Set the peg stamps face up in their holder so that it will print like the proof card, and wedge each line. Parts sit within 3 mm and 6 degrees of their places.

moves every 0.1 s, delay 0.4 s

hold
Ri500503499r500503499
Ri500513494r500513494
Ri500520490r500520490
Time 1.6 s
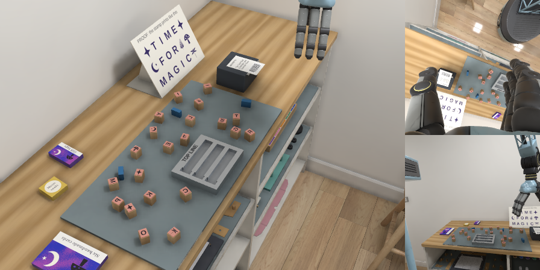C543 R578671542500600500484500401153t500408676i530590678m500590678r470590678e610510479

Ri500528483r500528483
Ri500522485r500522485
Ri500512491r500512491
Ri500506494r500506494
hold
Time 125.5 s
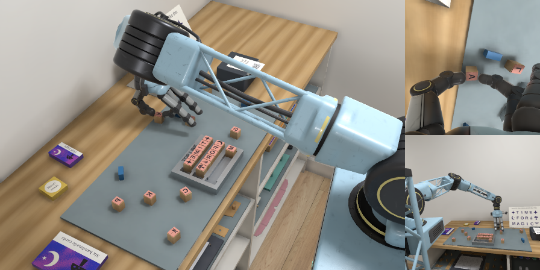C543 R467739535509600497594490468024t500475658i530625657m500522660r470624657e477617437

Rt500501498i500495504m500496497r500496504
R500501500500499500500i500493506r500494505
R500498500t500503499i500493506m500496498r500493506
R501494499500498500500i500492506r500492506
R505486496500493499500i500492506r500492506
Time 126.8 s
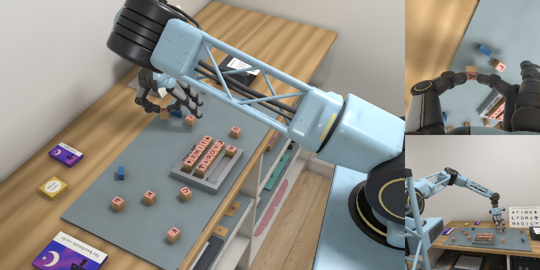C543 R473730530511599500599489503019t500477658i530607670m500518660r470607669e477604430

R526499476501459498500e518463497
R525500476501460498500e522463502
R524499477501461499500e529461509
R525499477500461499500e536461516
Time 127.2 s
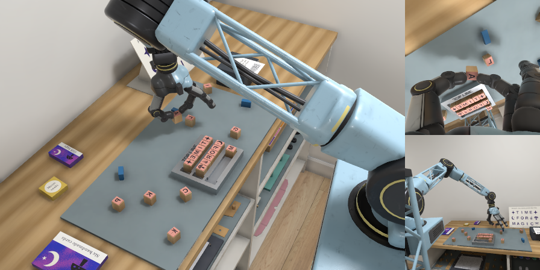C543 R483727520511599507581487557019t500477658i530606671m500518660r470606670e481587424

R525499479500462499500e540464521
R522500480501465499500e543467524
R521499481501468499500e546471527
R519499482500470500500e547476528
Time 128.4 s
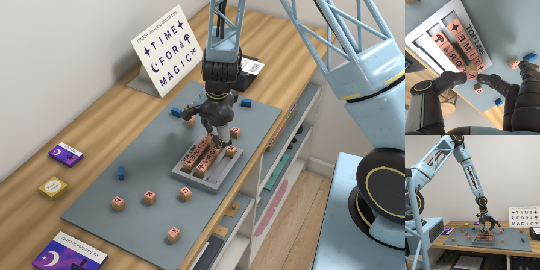C543 R510726496495598517451482585019t500477658i530605671m500518660r470606670e525550445

R513508490500481501500
R508512494500489500500
R503512497
R500510499
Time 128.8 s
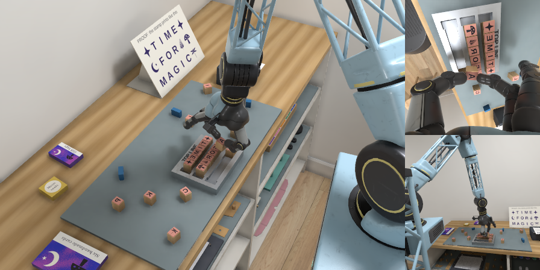C543 R516726490488598515423481562019t500477658i530605671m500518660r470606670e543547454

R500505500
hold
R500500500
hold
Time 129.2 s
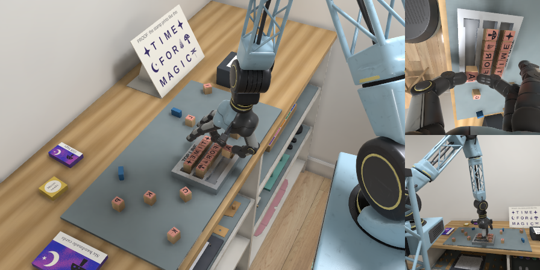C543 R520731487486598513413481546019t500477658i530605671m500518660r470606670e550550461

hold
R501503500501500502500
R501506500502500504500
R502506501
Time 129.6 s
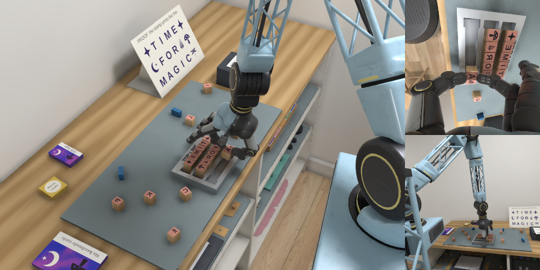C543 R520732487486598513414481547019t500477658i530605671m500518660r470606670e550551462

hold
R501501499
R503501498499500499500
R503502500497500496500
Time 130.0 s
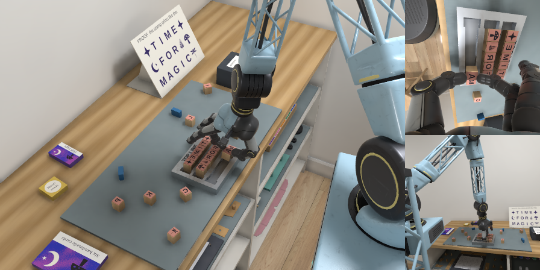C543 R520733487483598514414479547019t500477658i530605671m500518660r470606670e553553465

R498502501496500494500
R496502501496500492500
R496502503496500491500
R497502504496500492500
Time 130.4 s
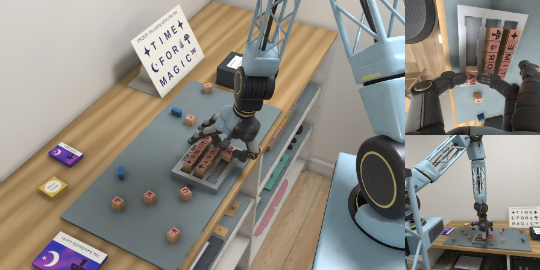C543 R521734487483597514414478547019t500477658i530605671m500518660r470606670e555554466

R498502503
R501502503500500500500
R503502503m500496499
R502502503500500502500t500502499
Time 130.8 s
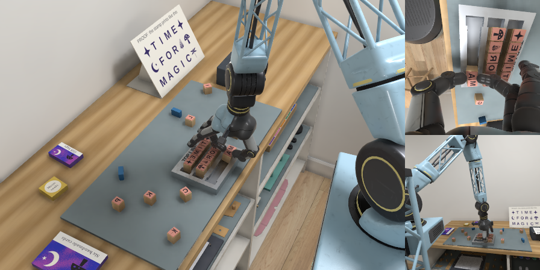C543 R520735488492599508413489547019t500477658i530605671m500518660r470606670e541554460

Rm500498500
Rt500502500
R500501500m500498500
Rt500503500
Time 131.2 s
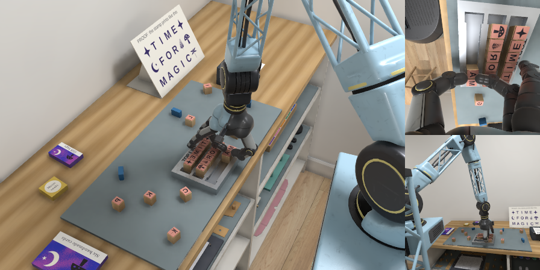C543 R520736489495600507412492548013t500479657i530605671m500515658r470606670e537555459

hold
R499498500m500499500
R499495500
R499492498502500504500t500503499m500498500
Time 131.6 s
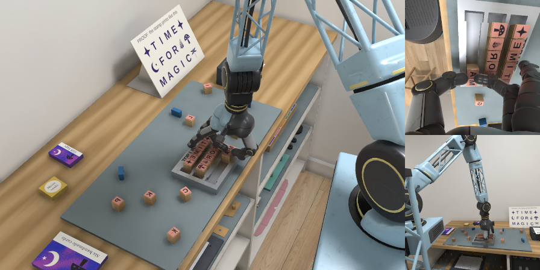C543 R520736489494600506412491548011t500479657i530605671m500513658r470606670e539555460

R499490495505500508500
R499490493507500510500t500503499
R499493495505500507500m500499500
Rt500501501i500519486m500501502r500519487
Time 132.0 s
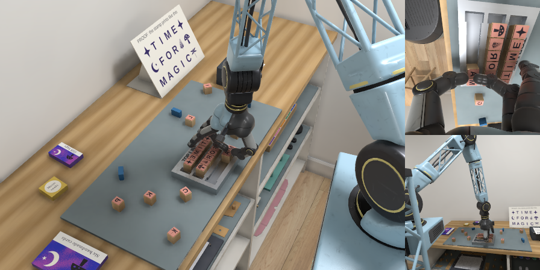C543 R520735489494600506412491548009t500480658i530605671m500511658r470606670e539554460

Rt500504501m500498502
Rt500505501m500497502
Rt500505500
Rt500505500
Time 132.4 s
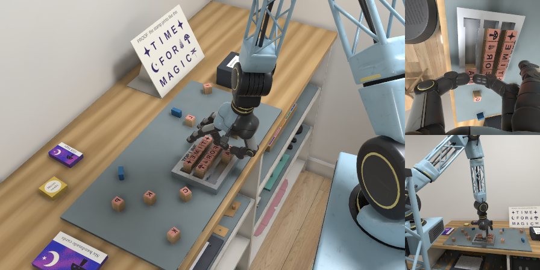C543 R520732487484598514414479547004t500483657i530605671m500510658r470606670e553551463

Rt500498500m500505500
Rt500493500m500509499
Rt500490500m500511499
Rt500488501m500512500
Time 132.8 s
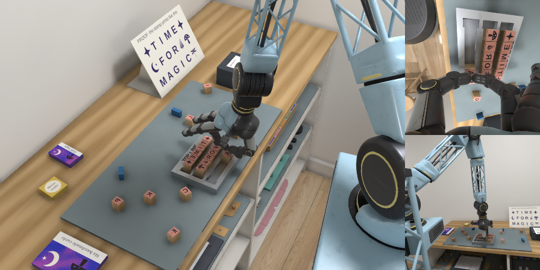C543 R520732487483598514414478546000t500487658i530624657m500508661r470624658e554551464

Rt500487501m500512500
Rt500490501m500509500
hold
Rt500497499
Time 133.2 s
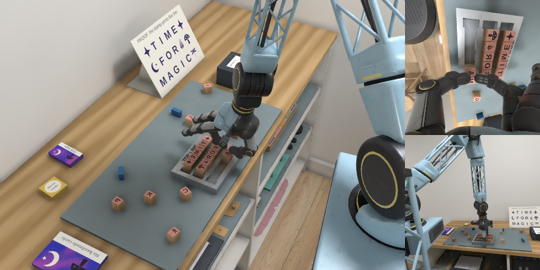C543 R520732487483598514414478547010t500483658i530624657m500515660r470624657e554551464

hold
hold
hold
hold
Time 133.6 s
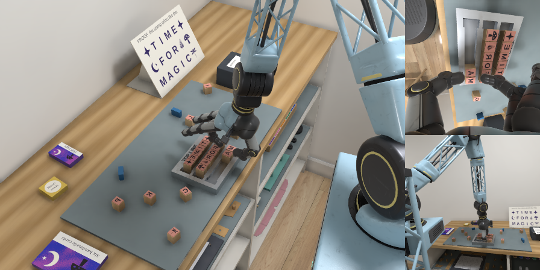C543 R520732487483598514414478547033t500471659i530624657m500527660r470624657e554551464

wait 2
R501500505500500499500
R503500512499501498500
R505500523497502497500
R507500533496503496500
R510501543495503494500
R511503548495504494500
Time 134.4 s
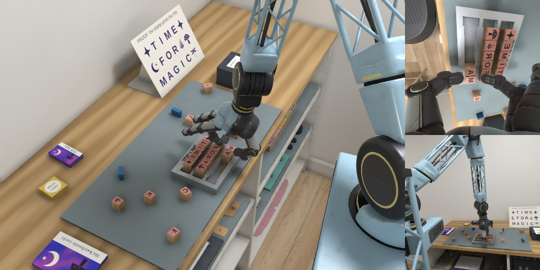C543 R520732489484598514414479547035t500470658i530624657m500528660r470624657e554552464

R511506546495504494500
R511508540496503494500
R507507529497502496500
R503505518499501497500
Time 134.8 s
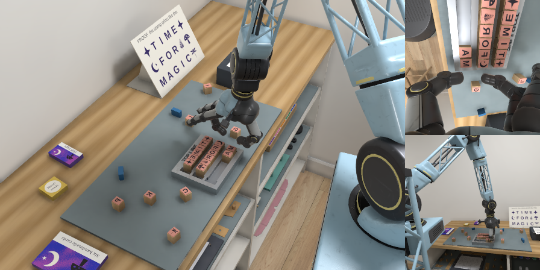C543 R523732503490599508415487551035t500470658i530624657m500528660r470624657e549553463

R502502508
hold
hold
R501500500
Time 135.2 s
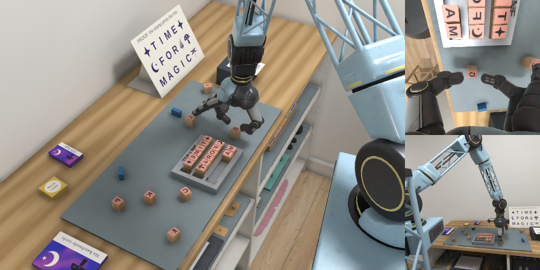C543 R527735517497600502417496555035t500470658i530624657m500528660r470624657e542560467

hold
R500503500t500505500m500496500
R500509499t500507500m500495500
R501512499t500506500m500495500
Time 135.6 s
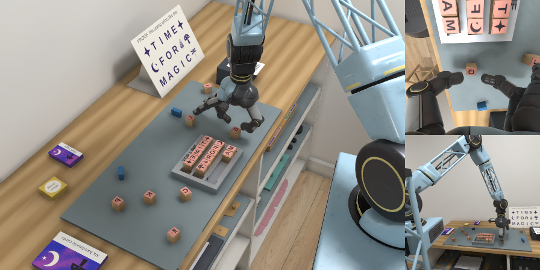C543 R527735518498600503416497555035t500470658i530624657m500528660r470624657e541562467

R501512499m500495500
R500507500t500502500m500495500
Rt500502500m500495500
Rt500503500m500495500
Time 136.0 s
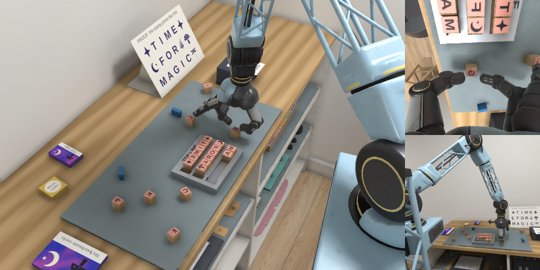C543 R527737518498600503416497555027t500474658i530624657m500524660r470624657e540563468

R500500499t500499500m500499500
Rt500501499i500497503m500497498r500498501
Ri500494505r500495504
Rt500503499i500493506m500496498r500493506
Ri500492506r500492506
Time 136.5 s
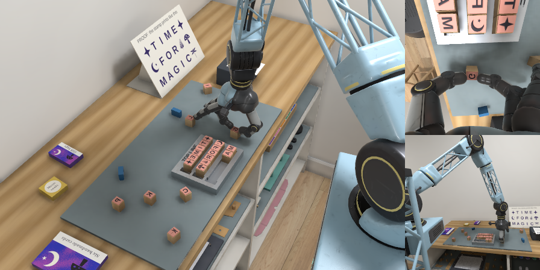C543 R527740518498600503416496555019t500477658i530624657m500519660r470624657e540565470

R500499500i500492506r500492506
R500496500i500492506r500492506
R500490500i500492505r500492505
R500482500i500493504
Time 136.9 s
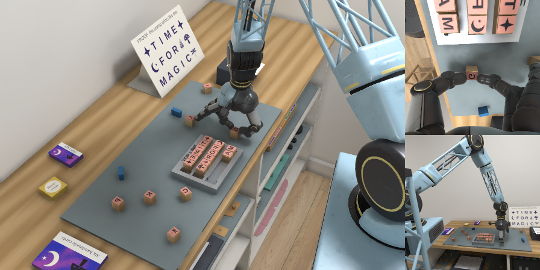C543 R527740518498600503416496555019t500477658i530619661m500518660r470620661e540565470

R498477495500500501500
R496475487m500496499r500498501
R493478476502499502500
R489484464503497503500
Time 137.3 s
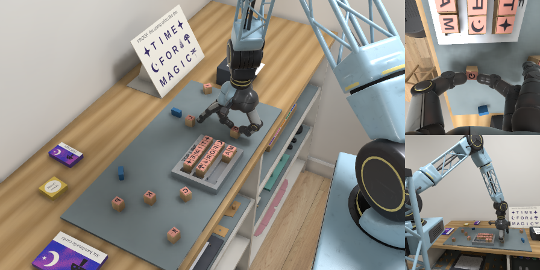C543 R527738518498600503416496555019t500477658i530610668m500519660r470611668e540564469

R487491453504496504500
R486496447504496505500
R485499448504497505500
R486500453504497504500
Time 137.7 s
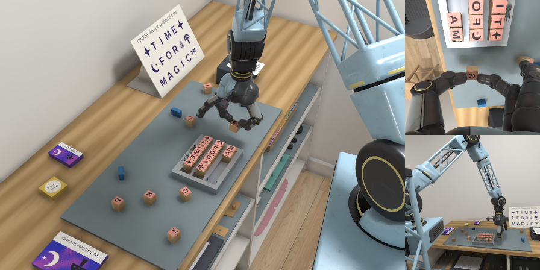C543 R526729513496600504416494554019t500477658i530606670m500518660r470606670e542555463

R489501463503497504500
R492504474
R497507487
R498512495500500501500
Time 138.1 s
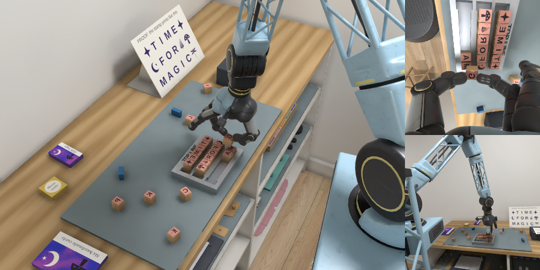C543 R520727494489599510414486550018t500477658i530606670m500518660r470606670e546548457

R499512499
R500510500
R500505501
hold
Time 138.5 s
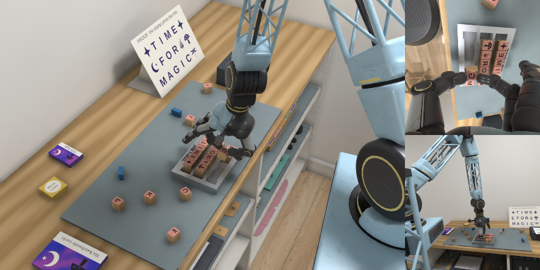C543 R517728482486598513414481547018t500477658i530606670m500518660r470606670e547547457

hold
R500500500
hold
hold
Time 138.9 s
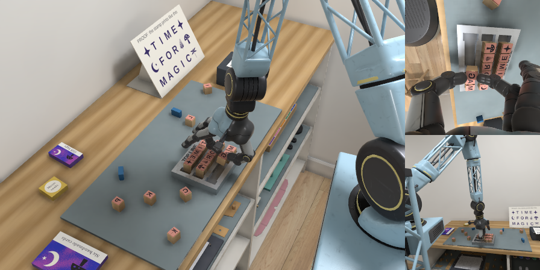C543 R516732482485598513414481547018t500477658i530606670m500518660r470606670e547551460

R501503500498500498500
R501505501497500496500
R500504501
R501502501499500498500
R503500500
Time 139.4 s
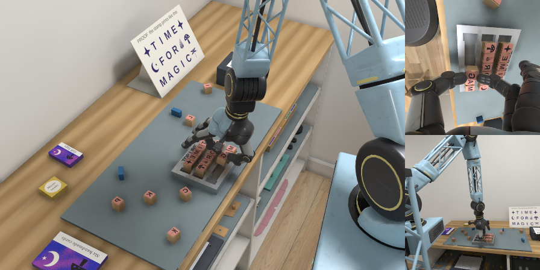C543 R516732482485598513414481547018t500477658i530606670m500518660r470606670e547551461

R503500499499500498500
R501502499498500496500
R499503501497500494500
R497503502495500491500
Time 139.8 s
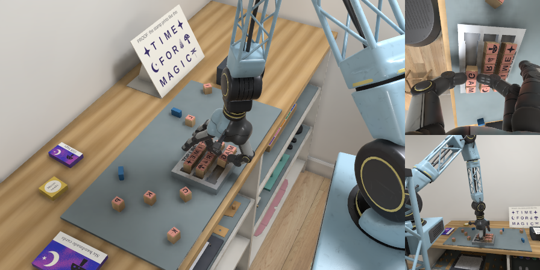C543 R517734482489599510413485547018t500477658i530606670m500518660r470606670e542552459

R496502503495500490500
R497502503497500492500
R500503504499500497500
R503503505500500501500
